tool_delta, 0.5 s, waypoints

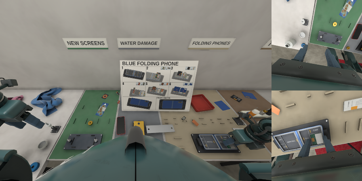R 484 515 127, 0 100 0, 100 0 0, 43. L -386 325 140, 1 100 0, 100 -1 0, 60. Base. Head 0 46. Camera 1359, 0 72 69, 100 0 0

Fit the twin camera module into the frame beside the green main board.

R500500476500500500500 B500500500 E501500
